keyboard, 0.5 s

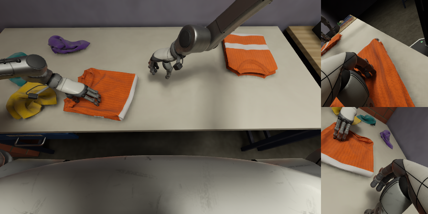R 1 477 423, 0 100 0, -86 0 51, 48, tips 13 19 134, 25 83 135, 6 83 135, -12 84 131. L -365 584 333, 5 100 0, -100 5 6, 91, tips 10 5 133, 25 -102 135, 7 -102 135, -12 -103 131. Base. Head 0 62. Camera 1429, 0 89 47, 100 0 0

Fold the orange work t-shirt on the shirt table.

L> a3 z12 thumb -1 6 -2 index 0 -7 0 middle 0 -8 0 ring 0 -6 0
